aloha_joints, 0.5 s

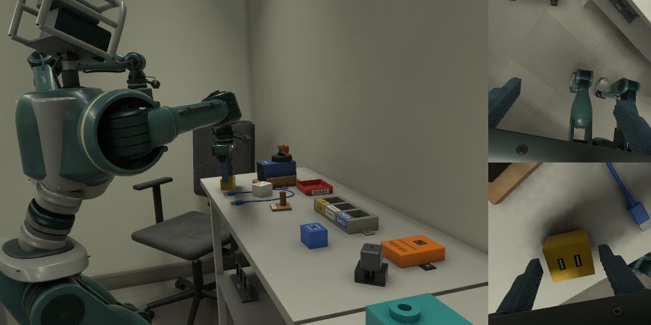R joints 95 -8 -106 49 -75 81 -73, 542 63 43, 0 0 -100, -79 -61 0, 67. L joints -16 127 36 118 -51 86 -136, 347 273 243, 0 0 -100, 0 -100 0, 110. Torso joints 300. Base. Camera -327 -1000 364, 65 73 -20, 74 -67 -6
[-0.274, 2.218, 0.630, 2.061, -0.897, 1.502, -2.379, 1.00, 1.657, -0.139, -1.857, 0.849, -1.313, 1.406, -1.271, 0.61, 0.300, 0.000, 0.000, 0.000]

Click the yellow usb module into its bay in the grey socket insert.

[-0.274, 2.219, 0.630, 2.061, -0.897, 1.502, -2.379, 1.00, 1.659, -0.135, -1.857, 0.857, -1.313, 1.406, -1.269, 0.35, 0.300, 0.000, 0.000, 0.000]
